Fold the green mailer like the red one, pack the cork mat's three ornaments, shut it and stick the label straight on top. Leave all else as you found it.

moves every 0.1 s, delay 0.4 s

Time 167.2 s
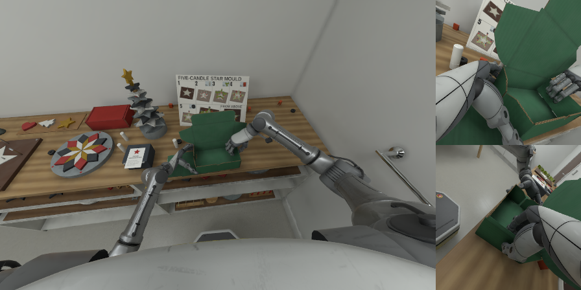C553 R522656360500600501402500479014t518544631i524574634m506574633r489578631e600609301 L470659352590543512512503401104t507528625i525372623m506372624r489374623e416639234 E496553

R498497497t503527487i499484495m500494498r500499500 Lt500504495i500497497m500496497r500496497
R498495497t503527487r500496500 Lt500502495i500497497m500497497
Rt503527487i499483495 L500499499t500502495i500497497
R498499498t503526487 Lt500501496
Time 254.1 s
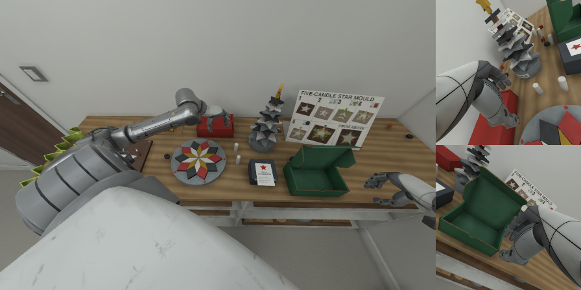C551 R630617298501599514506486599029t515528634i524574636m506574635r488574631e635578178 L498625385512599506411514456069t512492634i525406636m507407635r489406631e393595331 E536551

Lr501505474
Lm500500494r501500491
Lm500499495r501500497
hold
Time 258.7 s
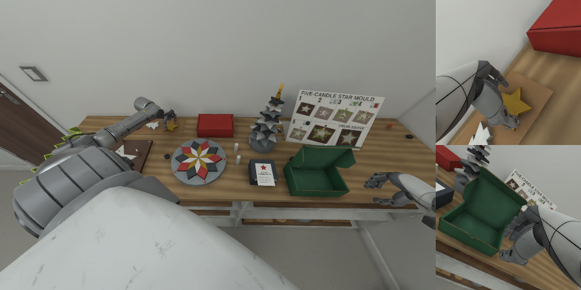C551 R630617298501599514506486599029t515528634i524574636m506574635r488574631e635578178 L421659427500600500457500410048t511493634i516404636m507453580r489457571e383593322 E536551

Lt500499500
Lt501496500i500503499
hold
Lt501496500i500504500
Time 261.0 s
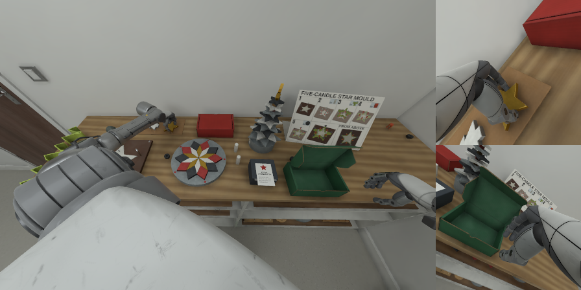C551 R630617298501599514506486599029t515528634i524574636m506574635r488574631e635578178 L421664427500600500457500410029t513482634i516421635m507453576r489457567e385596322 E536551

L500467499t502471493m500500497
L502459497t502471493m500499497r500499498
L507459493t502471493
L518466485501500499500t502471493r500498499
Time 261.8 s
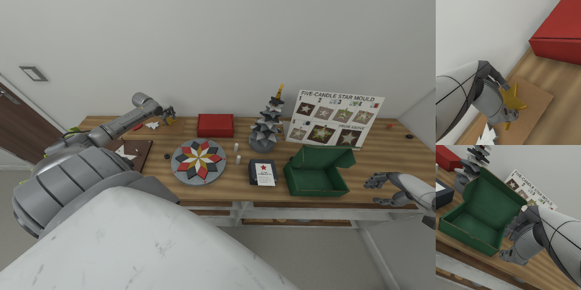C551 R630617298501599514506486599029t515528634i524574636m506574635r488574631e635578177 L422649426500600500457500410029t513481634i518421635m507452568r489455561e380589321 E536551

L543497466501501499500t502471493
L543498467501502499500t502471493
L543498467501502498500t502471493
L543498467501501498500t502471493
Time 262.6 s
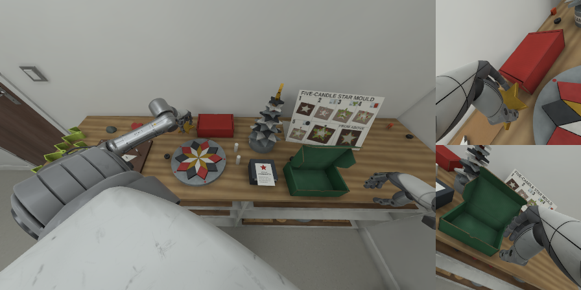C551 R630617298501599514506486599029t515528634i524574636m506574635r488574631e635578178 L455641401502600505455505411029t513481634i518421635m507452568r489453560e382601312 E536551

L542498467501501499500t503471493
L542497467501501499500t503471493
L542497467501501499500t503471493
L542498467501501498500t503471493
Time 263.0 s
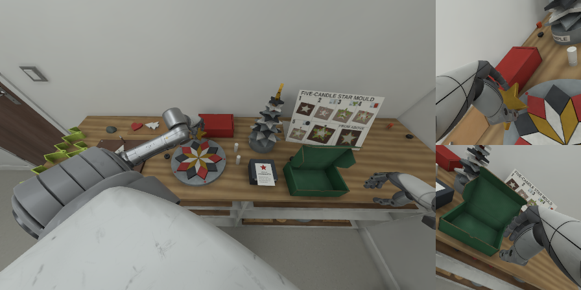C551 R630617298501599514506486599029t515528634i524574636m506574635r488574631e635578178 L473640387504600507455508411029t513482634i518421635m507452568r489453560e390611310 E536551

L542498467502501498500t503471493
L542498467t503471493
L542498467501502499500t503471493
L542498467501502499500t503471493
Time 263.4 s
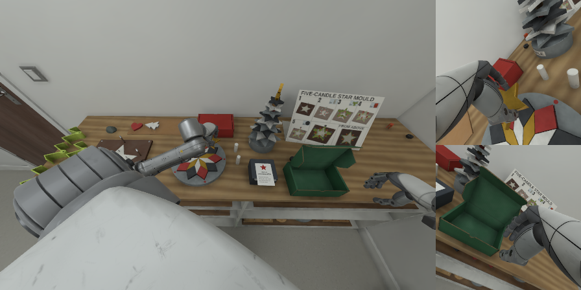C551 R630618298501599514506486599029t515528634i524574636m506574635r488574631e635578178 L492639373505599510454511412029t513482634i518421635m507452568r489453560e402621309 E536551

L541498467501501499500t503471493e541514497
L541498467501501499500t503471493
L542497467501501499500t503471493
L542497467501501499500t503471493
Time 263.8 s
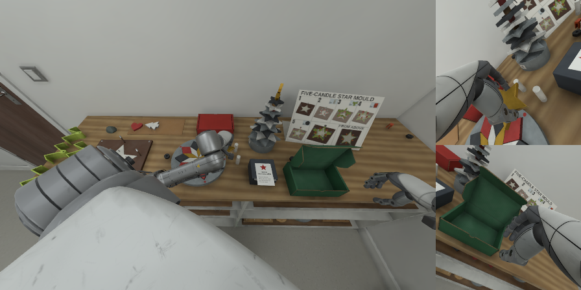C551 R630618298501599514506486599029t515528634i524574636m506574635r488574631e635578178 L510639359507599512453514413029t513482634i518421635m507452568r489453560e418630307 E536551

L541498468501501499500t503471493e541507492
L541498468501501499500t503471493e540505492
L541498468502501499500t503471493e541503490
L541498467502501499500t503471493e540502488
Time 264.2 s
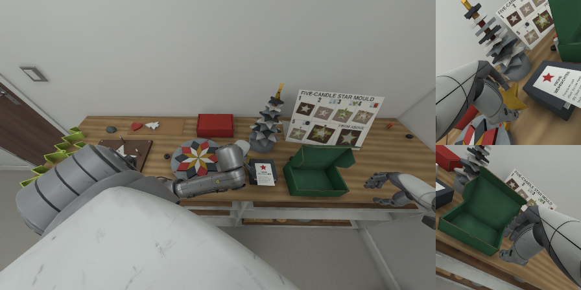C551 R630618298501599514506486599029t515528634i524574636m506574635r488574631e634578178 L528638345508599514452517414029t513482634i518421635m507452568r489453560e436636304 E536551

L541498467501502498500t503471493e540500488
L541497468501502498500t503471493i502528492e539498487
L541497468t504471493e539496486
L542497468501501499500t504471493e540493490
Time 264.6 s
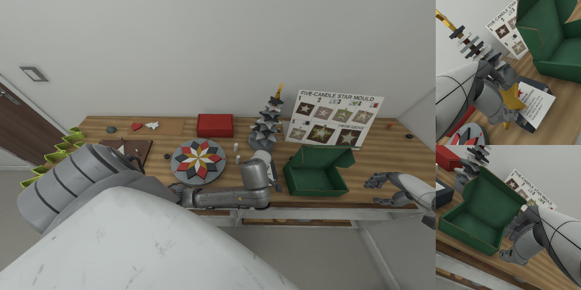C551 R630618298501599514507486599029t515528634i524574636m506574635r488574631e634578178 L544638333509598516451519415029t513482634i518421635m507452568r489453560e454638299 E536551

L543498471501501499500t504471493e540488506
L546498480t504471493e542480524
L548499490t503471493e545473533
L550500501t503471493e545468536
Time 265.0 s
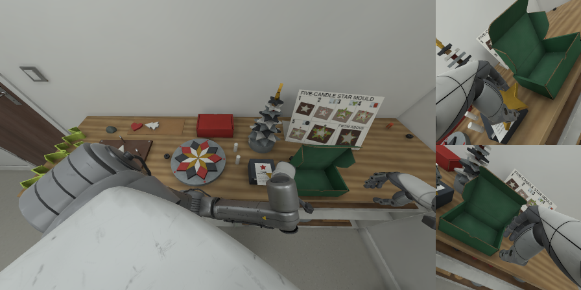C551 R629618298501599514506486599029t515528634i524574636m506574635r488574631e634578178 L565637318511598519450522416029t513482634i516421635m507452568r489453560e471638293 E536551

L550500510498501500500t503471493e543463536
L549500516497501501500t503471493e541459535
L546503521495501501500t503471493e538456533
L536509532491500503500t503471493e528457535
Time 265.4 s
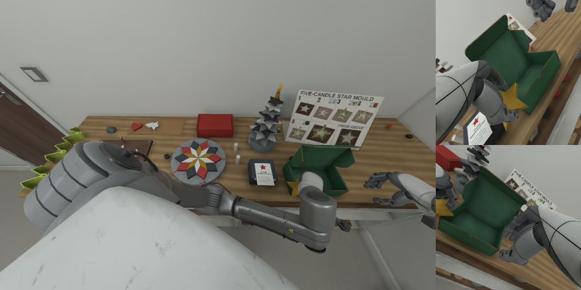C551 R629618298501599514507486599029t515528634i524574636m506574635r488574631e634578178 L585637309512597520450523417029t513482634i515421635m507452568r489453560e489630300 E536551

L524516540489500505500t503471493e518461534
L512526535490500505500t503471493e509477521
L505535524492500503500t503471493e503493505
L500539513494500502500t503471493e501501498
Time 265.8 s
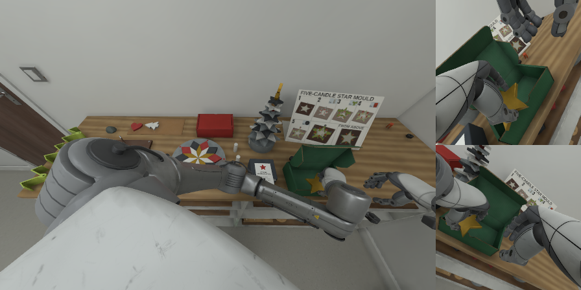C551 R629618298501599514506486599029t515528634i524574636m506574635r488574631e634578178 L606639314509598517449519416029t513482634i515421635m507452568r489453560e507613314 E536551

L498538506496501501500t502471493e502499499
L498530503t502471493e502498500
L498519502499500499500t502471493e503497501
L498509500t502471493e503497501
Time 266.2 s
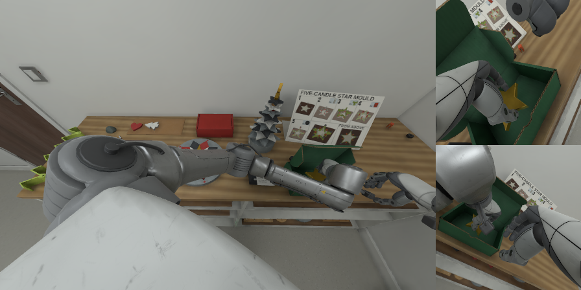C551 R629617298501599514506486599029t515528634i524574636m506574635r488574631e634578178 L614648326502600505448505415029t513482634i515421635m507452568r489453560e512603322 E536551

Lt502471493e502498500
Lt502471493
Lt502471493
Lt502471493
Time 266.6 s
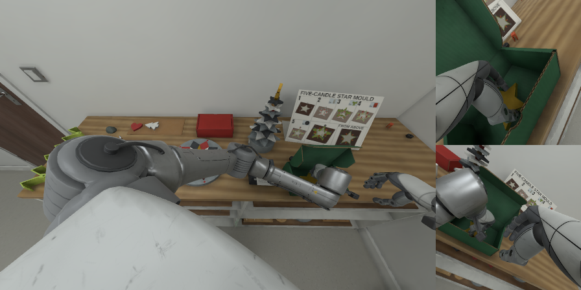C551 R629618298501599514506486599029t515528634i524574636m506574635r488574631e634578178 L614663328500600501448501415029t513482634i515421635m507452568r489453560e512602322 E536551

Lt502471493
L497499501t501471493
L496499501t501471493
Lt501471493
Lt501471493
Lt501471493
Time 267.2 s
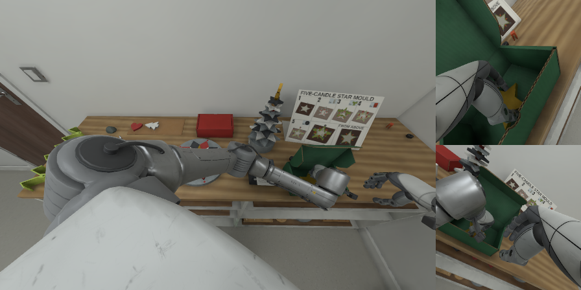C551 R629618298501599514506486599029t515528634i524574636m506574635r488574631e634578178 L614664328501600500448500415029t513482634i515421635m507452568r489453560e512602323 E536551

Lt501471493
Lt500484497i503516497
Lt500498500i500502500
Lt500501500i500499500
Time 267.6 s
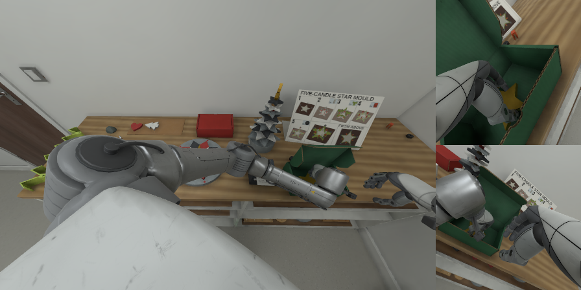C551 R629618298501599514506486599029t515528634i524574636m506574635r488574631e634578178 L613664329501600500448500415029t513482634i515421635m507452568r489453560e512602323 E536551

hold
Lt500501500
Li500499500
Lt500504500i500496500
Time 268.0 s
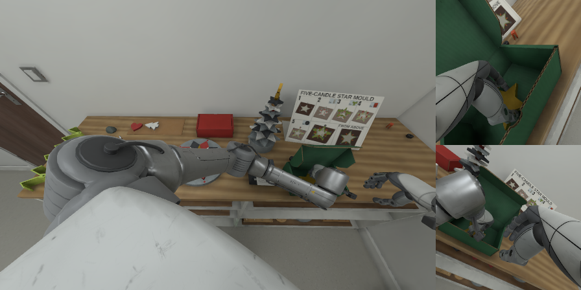C551 R629618298501599514506486599029t515528634i524574636m506574635r488574631e634578178 L613664329501600500448500415031t513483634i516420635m507452568r489453560e512602323 E536551

Lt499507500i500491500m500501505r500502505
Lt499506500i500491500m500502508r500503507
Lt500503500m500502508r500503507
Li501498500m500500506r500501506
Lt500499500m500499504
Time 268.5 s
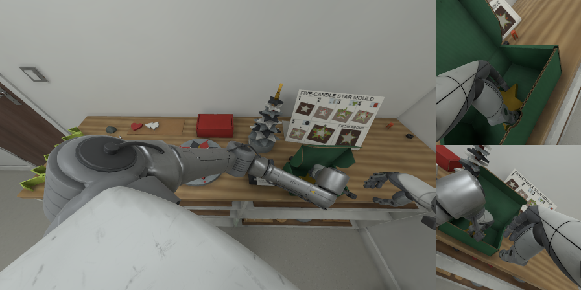C551 R629618298501599514506486599029t515528634i524574636m506574635r488574631e634578178 L613664329501600500448500415034t513485634i515417635m507452568r489453560e512602323 E536551

Lm500499503
Lr500500501
hold
hold
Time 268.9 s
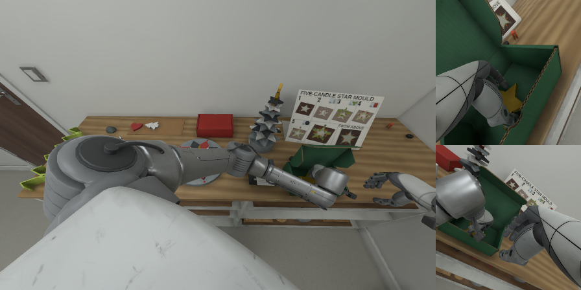C551 R629618298501599514506486599029t515528634i524574636m506574635r488574631e634578178 L613664329501600500448500415043t512491634i515409635m507454576r489457568e512602323 E536551

Le502503494
Le500513484
Le499519476
Le500519473
Le501517471
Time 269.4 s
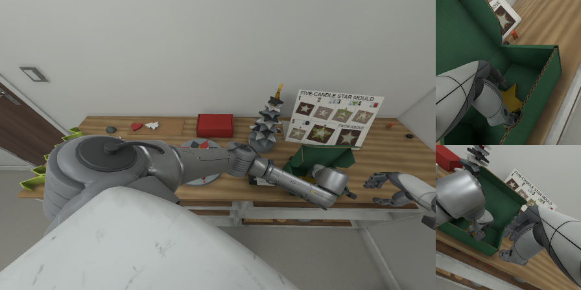C551 R629618298501599514506486599029t515528634i524574636m506574635r488574631e634578178 L613664329501600500448500415043t512490634i516409635m507453580r489456571e512602323 E536551

Le502513475
hold
hold
hold
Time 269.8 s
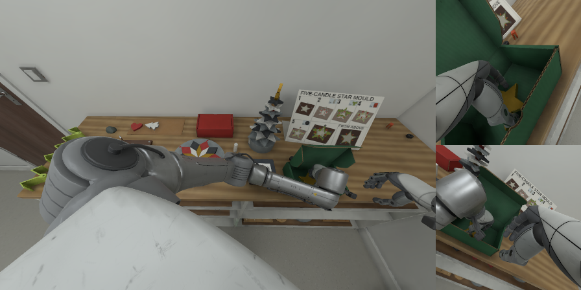C551 R629618298501599514506486599029t515528634i524574636m506574635r488574631e634578178 L613664329500600500448500415043t512490634i516409635m507453580r489456571e510609315 E536551

L498477499502500499500t500502500i500499500e502491514
L498455495503500498500t500503500i500498500e503482529
L496447489505500497500i500497500e503479531
L492452482506500497500
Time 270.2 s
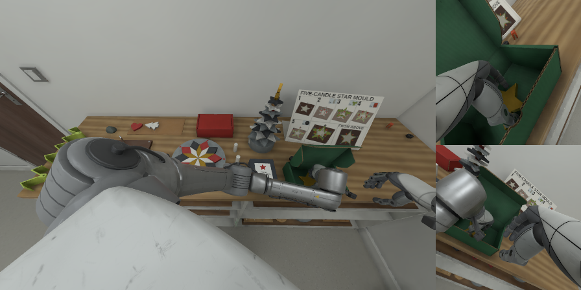C551 R629618298501599514506486599029t515528634i524574636m506574635r488574631e634578178 L613664329500600500448500415043t512490634i516409635m507453580r489456571e510613309 E536551

L485462471508500496500
L477473463510500494500
L465484465508500495500
L455491474505500497500e475518502
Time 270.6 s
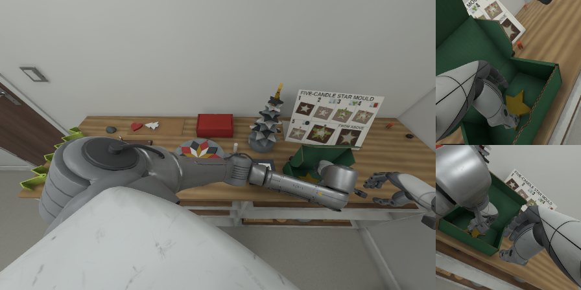C551 R629618298501599514506486599029t515528634i524574636m506574635r488574631e634578178 L613650327503600505448506415046t512492634i516407635m507453580r489456571e510608318 E536551

L449495483503500499500e471516506
L447497489502499500500e469516506
L446499495e466515508
L447499503500498501500e463513510
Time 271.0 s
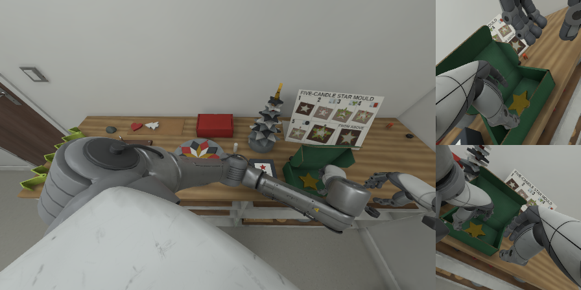C551 R629618298501599514506486599029t515528634i524574636m506574635r488574631e634578178 L604638314511598517449520416047t512492634i516406635m507453580r489456571e505612318 E536551

L449499513499498501500e460509513
L451500521499497501500e458505516
L452500526499497501500e457502518
L453499528498497502500e456500517
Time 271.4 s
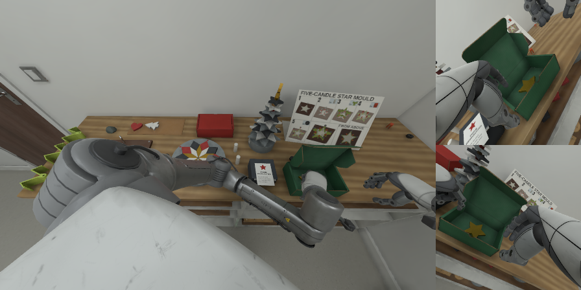C551 R629617298501599514506486599029t515528634i524574636m506574635r488574631e634578178 L583636309513597520450524417047t512492634i516406635m507453580r489456571e491620321 E536551

L454499529498497502500e455498515
L454499529499496501500e453495514
L454499528499496501500e452493514
L455499528499497501500e451490512
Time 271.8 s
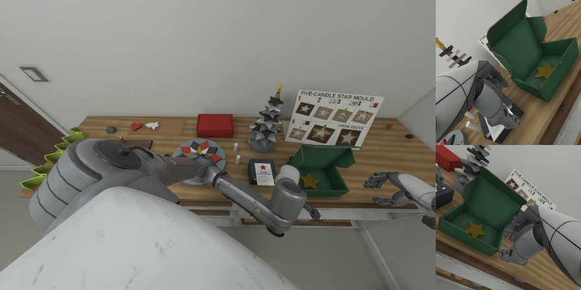C551 R629618298501599514506486599029t515528634i524574636m506574635r488574631e634578178 L563636317512597519453523415047t512492634i516406635m507453580r489456571e472623327 E536551

L455499528499497501500e449488510
L455499528499497501500e448485508
L455499528498497501500e448481507
L455499529499497500500e447477505
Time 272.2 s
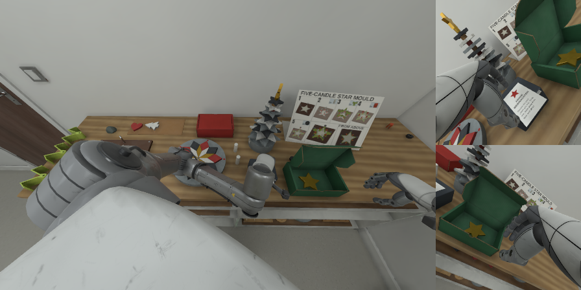C551 R629618298501599514506486599029t515528634i524574636m506574635r488574631e634578178 L546636328510598518456520413047t512492634i516406635m507453580r489456571e452621334 E536551

L455499528499497500500e447474503
L455499528499497501500e448471501
L455499528499496501500e450467499
L456499528499496501500e451464497
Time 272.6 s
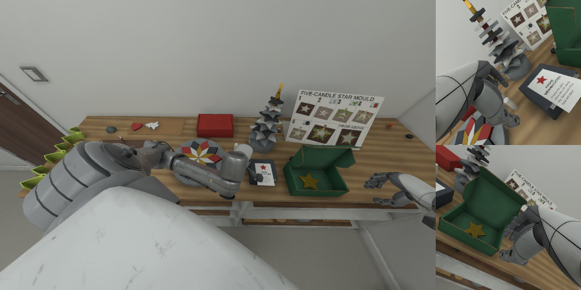C551 R630618298501599514506486599029t515528634i524574636m506574635r488574631e634578178 L525636342508599515460517410047t512492634i516406635m507453580r489456571e429614337 E536551

L456499528499497501500e453460495
L456499528499497500500e456457493
L455499527499497500500e460454492
L455499527499497501500
